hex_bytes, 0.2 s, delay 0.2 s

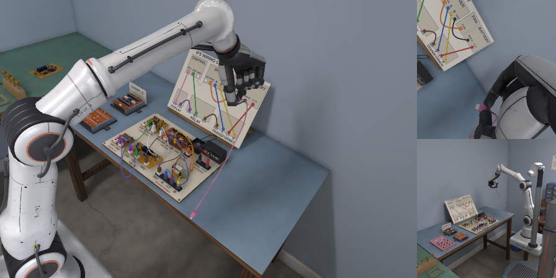R 143 487 716, 25 95 -21, 46 7 89, 0, tips 25 52 154, 26 81 156, 9 64 89, -15 62 79, -32 59 72. Base. Camera 1719, 7 66 74, 99 -11 0

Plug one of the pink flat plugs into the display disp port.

7908367048007988F2FFF800800800800800800800800800800800800800800800800800800
